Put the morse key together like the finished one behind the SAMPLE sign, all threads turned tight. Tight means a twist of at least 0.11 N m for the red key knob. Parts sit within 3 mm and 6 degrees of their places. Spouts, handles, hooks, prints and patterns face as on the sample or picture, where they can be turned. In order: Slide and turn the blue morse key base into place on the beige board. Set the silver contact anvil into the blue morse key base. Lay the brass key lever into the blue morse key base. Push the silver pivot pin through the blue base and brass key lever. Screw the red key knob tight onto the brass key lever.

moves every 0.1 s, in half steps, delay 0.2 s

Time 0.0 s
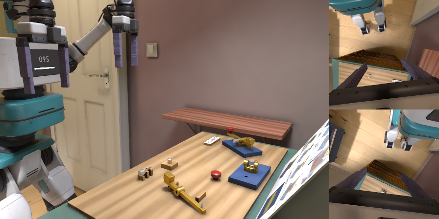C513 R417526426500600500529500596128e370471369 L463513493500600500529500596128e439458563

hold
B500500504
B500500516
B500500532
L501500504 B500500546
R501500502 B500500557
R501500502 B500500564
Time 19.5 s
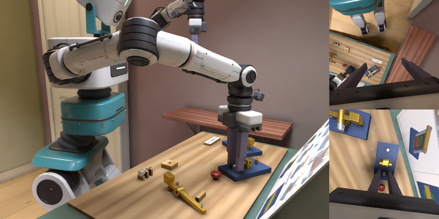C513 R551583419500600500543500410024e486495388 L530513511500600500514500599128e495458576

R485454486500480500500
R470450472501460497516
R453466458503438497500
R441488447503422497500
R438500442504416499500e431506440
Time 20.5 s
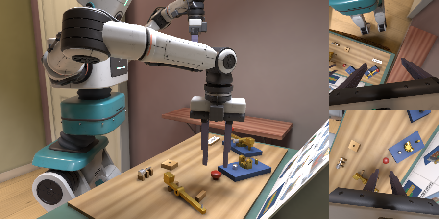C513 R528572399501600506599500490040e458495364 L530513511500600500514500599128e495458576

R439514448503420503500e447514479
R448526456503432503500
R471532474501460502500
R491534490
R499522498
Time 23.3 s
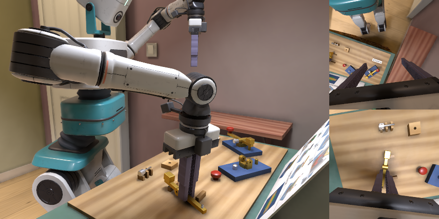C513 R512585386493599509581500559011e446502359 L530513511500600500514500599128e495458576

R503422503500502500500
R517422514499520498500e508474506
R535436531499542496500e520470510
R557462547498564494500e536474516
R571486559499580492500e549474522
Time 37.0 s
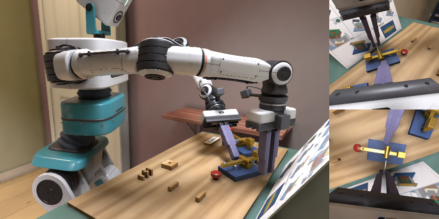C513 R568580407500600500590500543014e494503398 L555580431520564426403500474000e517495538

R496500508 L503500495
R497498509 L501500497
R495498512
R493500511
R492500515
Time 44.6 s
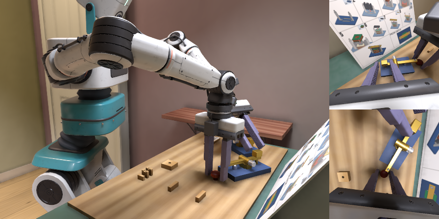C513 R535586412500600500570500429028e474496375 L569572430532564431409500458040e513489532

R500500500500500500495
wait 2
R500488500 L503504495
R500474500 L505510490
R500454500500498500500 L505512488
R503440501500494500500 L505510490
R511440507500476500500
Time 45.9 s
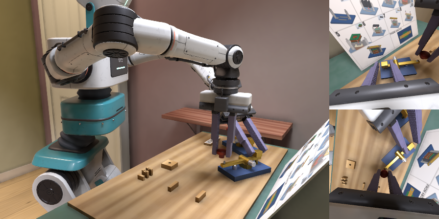C513 R540570415500600500592501462027e476490378 L570574428532565431409500458040e514493529

R505508503 L500500500
hold
hold
hold
R500504500
R500510500501500502500
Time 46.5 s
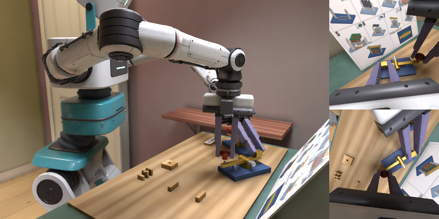C513 R542572416500600500595500470027e477491379 L570574428532565431409500458024e514493529

R500510500
R500508500
R500508500
R500508500
hold
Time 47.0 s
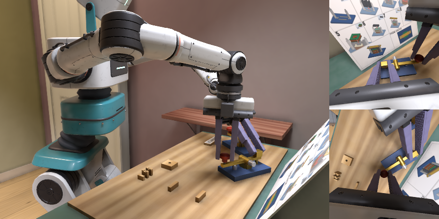C513 R542574416500600500595500470027e478493379 L570574428532565431409500458024e514493529

hold
R500504500498516501492
R500504500498536501500
R500504500501566502500
R500504500501592502500e502490506
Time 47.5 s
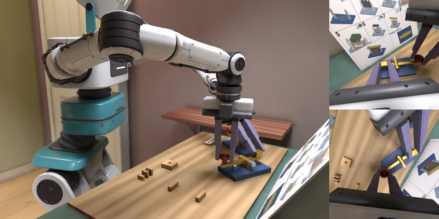C513 R542575416500600500591500458027e478492379 L570574428532564431409501458024e514493529

R500504500500604500504
R500504500500606500500
R500504500500608500500
R500502500498608501500e502486508
R500502500498606501500
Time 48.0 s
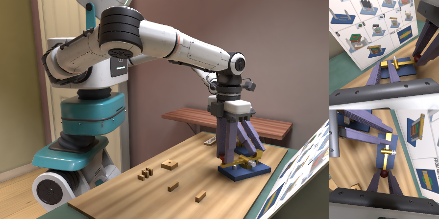C513 R542575416500600501519501402027e478490380 L570574428532565431409501458024e514493529

R500502500500606500500
R500504500500606500500e502486508
R500504500498606501500
R500502500499606503500
R500502500499606503500e503502503
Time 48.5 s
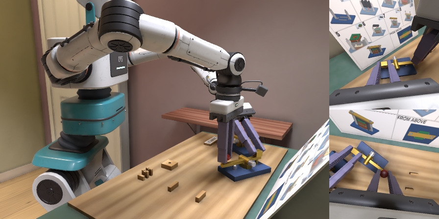C513 R542575416501600501427501432027e478486381 L570574428532564431409501458024e514493530

R500504500498606501500
R500504500498604501500
R500504500499604503500
R500502500499600503500
R500502500501576502500
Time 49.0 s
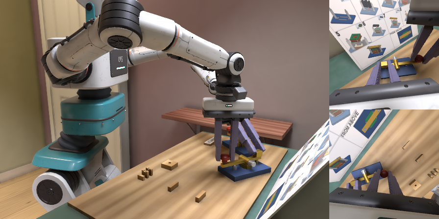C513 R542575416501600500403501526027e478485382 L570574428532565431409500458024e514493529

R500504500500548500500
R500502500498524501500
R500502500
hold
hold
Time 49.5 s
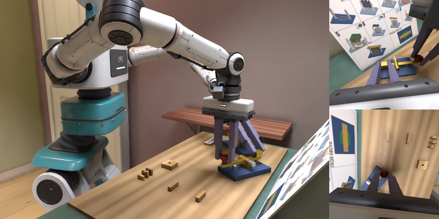C513 R542575416501600500422501563027e478484383 L570574428532565431409500458024e514493529

R500502500501484502510
R500502500501462502500
R500504500500428500500
R500502500500398500500e501510496
R500500500500386500500
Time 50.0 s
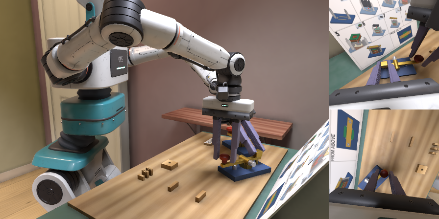C513 R542575416501600500407500537037e478485382 L570574428532565431409500458024e514493529

R500498500500384500500
R500500500500384500500
R500500500500384500500
R500500500500384500500e499508496
R500500500500384500500
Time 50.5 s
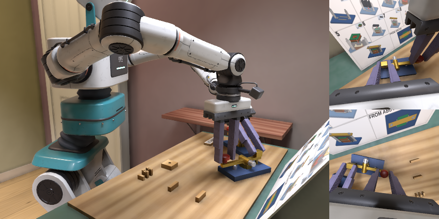C513 R542575416500600501425500434037e478489380 L570574428532565431409500458024e514493529

R500500500500384500500
R500500500500384500500
R500500500500384500500
R500500500500382500500e499506498
R500500500500382500500
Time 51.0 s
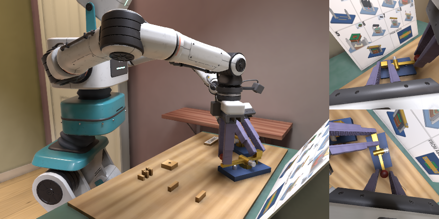C513 R542575416499600500526500403037e478493379 L570574428532565431409500458024e514493529

R501500502500384500500
R500500500500384500500
R499500498500384500500e499508496
R500500500501384502500
R500500500501384502500
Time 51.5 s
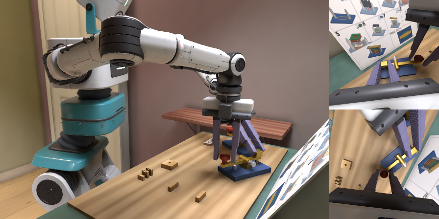C513 R542575416500600500598500481037e478495379 L570574428532565431409500458024e514493529

R500500500500384500500e499504498
R500500500500384500500
R500500500500384500500
R500502500500384500500
R500500500500384500500e500500500
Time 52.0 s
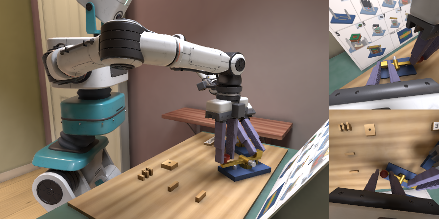C513 R542575416500600500561500579037e478497378 L570574428532565431409500458024e514493529

R500500500500388500485
R500500500500416500500
R500500500500452500500
R500500500500492500500
R500500500500528500500
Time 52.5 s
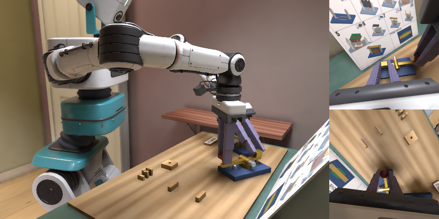C513 R542575416500600500480500598027e478498377 L570574428532565431409500458024e514493529

R500500500500570500500
R500500500500602500493
R500500500500616500500e501488504
R500500500500618500504
R500500500500616500500
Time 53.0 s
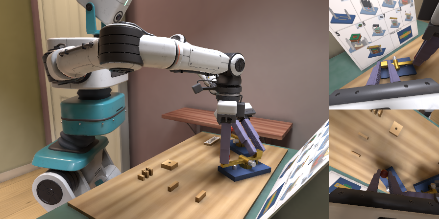C513 R542575416500600500548500588027e478497378 L570574428532565431409500458024e514493530

R500500500500616500500
R500500500500618500500e504490505
R500500500500618500500
R500500500500618500500
R500500500500618500500
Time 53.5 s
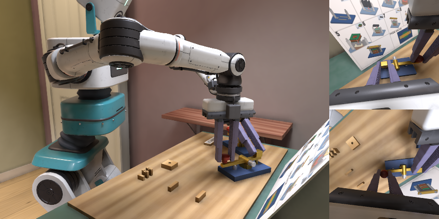C513 R542575416500600500600500495027e478495378 L570574428532564431409500458024e514493530

R500500500501616502500e502486506
R500500500501616502500
R500500500498618501500
R500500500498618501500
R500500500501618502500
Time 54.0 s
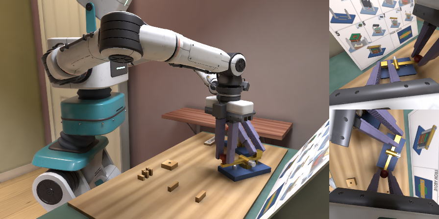C513 R542575416500600501539500408027e478492379 L570574428532565431409500458024e514493530

R500500500501618502500e500484506
R500500500500616500500
R500500500498616501500
R500498500500618500500
R500498500500618500500
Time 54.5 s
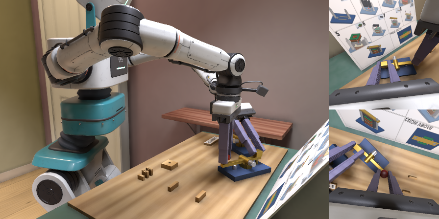C513 R542575416501600500434501425027e478489380 L570574428532565431409500458024e514493530

R500500500501618502500e503482510
R500500500500616500500
R500500500500616500500
R500498500500612500500
R500498500500584500500
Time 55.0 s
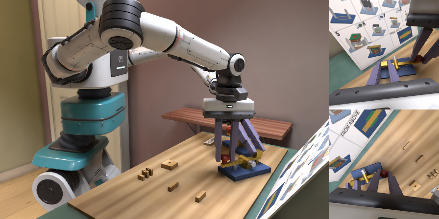C513 R542575416501600500403501526027e478485382 L570574428532565431409500458024e514493529

R500498500500550500500
R500498500500524500500
hold
hold
hold
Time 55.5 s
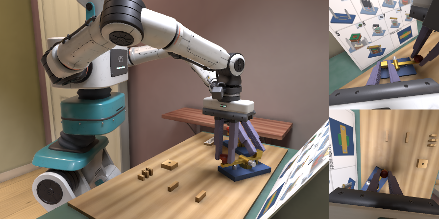C513 R542575416500600500424500565027e478484383 L570574428532565431409500458024e514493530

hold
R501500502500484500510
R501500502500462500500
R500500500500430500500
R500498500500400500500e499508496
R500500500500386500500
R500500500500382500500
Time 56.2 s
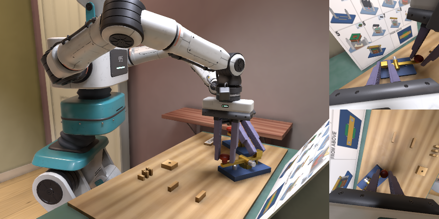C513 R542575416500600500405500531037e478486382 L570574428532565431409500458024e514493529

R499502498500382500500
R500500500500384500500
R500500500500384500500e501508497
R500500500500382500500
R500500500500382500500
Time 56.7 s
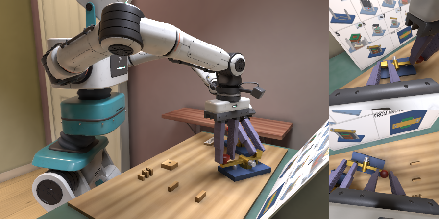C513 R542575416500600501431500428037e478490380 L570574428532565431409500458024e514493529

R499500498500384500500
R500500500500384500500
R498500501500382500500e502506499
R500500500500382500500
R501500502500382500500
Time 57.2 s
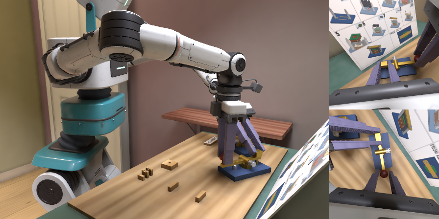C513 R542575416500600500535500406037e478493379 L570574428532565431409500458024e514493529

R500502500500384500500
R500500500500384500500e499506498
R500500500500382500500
R500500500500382500500
R500500500500384500500
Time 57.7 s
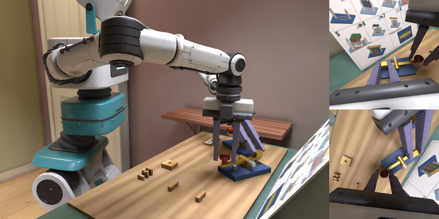C513 R542575416500600500600500490037e478495378 L570574428532565431409500458024e514493529

R500500500500384500500e499506498
R500500500500382500500
R500500500498382501500
R500500500498382501500e503502501
R500500500500388500485
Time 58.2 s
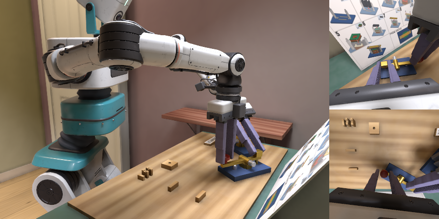C513 R542575416500600500552500585037e478498378 L570574428532565431409500458024e514493529

R500500500500418500500
R500502500500454500500
R500500500500492500500
R500500500500528500500
R500500500500570500500
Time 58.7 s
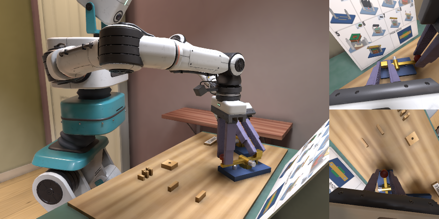C513 R542575416501600500481500598028e478499377 L570574428532565431409500458024e514493529

R500500500500602500500e504490505
R500498500500614500493
R500500500500616500500
R500500500500618500504
R500500500500618500500e501490504
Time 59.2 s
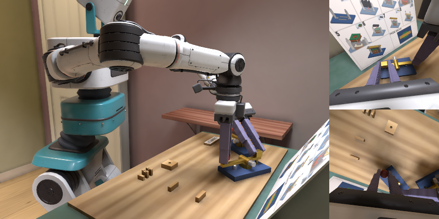C513 R542575416500600500558500582027e478497378 L570574428532564430409500458024e514493530

R500500500500616500500
R500500500500616500500
R500500500500618500500e501488504
R500500500500618500500
R500498500500618500500
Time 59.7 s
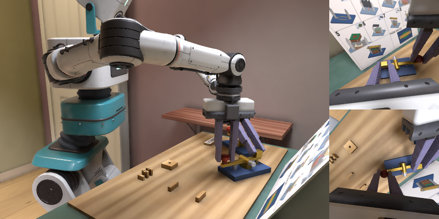C513 R542575416500600500599500484027e478495378 L570574428532565431409500458024e514493530

R500498500500618500500
R500500500500616500500e502486506
R500500500500616500500
R500498500500618500500 L500500500
R500498500500618500500
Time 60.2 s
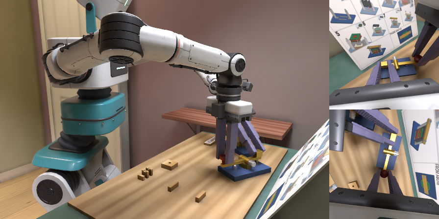C513 R542575416500600501529500404027e478492379 L570574428532565431409500458024e514493529

R501498502500618500500
R501500502500618500500e502484508
R500498500500616500500
R500498500500616500500
R500500500500618500500
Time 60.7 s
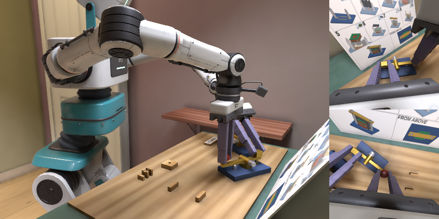C513 R542575416500600500426501433027e478489380 L570574428532565431409500458024e514493530

R500498500500618500500e501482510
R500498500500616500500
R500498500500612500500
R500498500500584500500
R500498500500550500500
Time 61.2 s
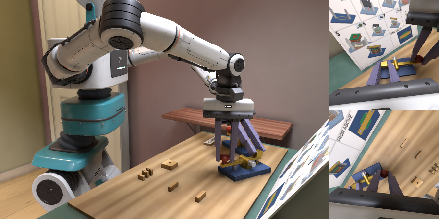C513 R542575416501600500407501536027e478485382 L570574428532565431409500458024e514493530

R500500500500524500500
hold
hold
R500498500500484500510
R500498500500462500500
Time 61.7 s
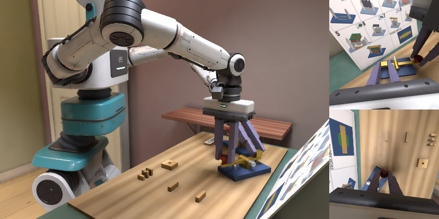C513 R542575416500600500425500566027e478484383 L570574428532565431409500458024e514493530

R500498500500428500500
R500500500500398500500e501508496
R499502498500386500500
R500500500500384500500
R498500501500384500500
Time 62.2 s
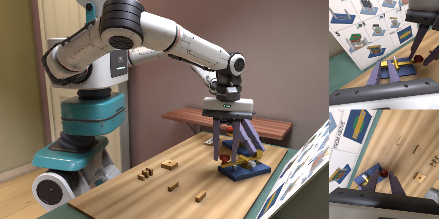C513 R542575416501600500400500509037e478486381 L570574428532565431409500458024e514493529

R500500500500382500500
R500502500500382500500
R500500500500384500500e501510497
R500500500500384500500
R500500500500382500500
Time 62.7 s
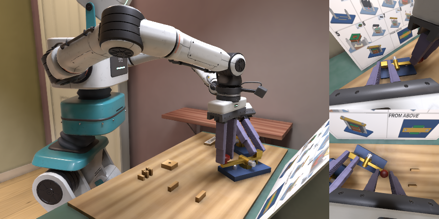C513 R542575416500600501449500414037e478491380 L570574428532565431409500458024e514493529

R500500500500382500500e499506498
R500500500500382500500
R500500500500384500500
R500500500500384500500
R500500500500382500500
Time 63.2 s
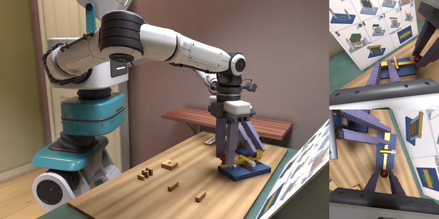C513 R542575416500600500555500416037e478494379 L570574428532565431409500458024e514493529

R500500500500382500500e499504498
R500500500500384500500
R500500500500384500500
R500500500500382500500
R500500500500382500500e499506498
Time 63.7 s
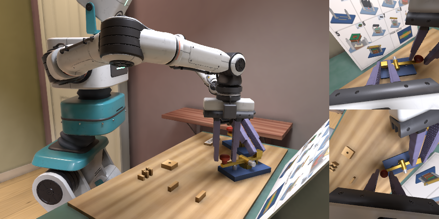C513 R542575416500600500599500513037e478496378 L570574428532565431409500458024e514493529

R500500500500382500500
R500500500498384501500
R500500500498384501500e503504501
R500500500500388500485
R500500500500416500500
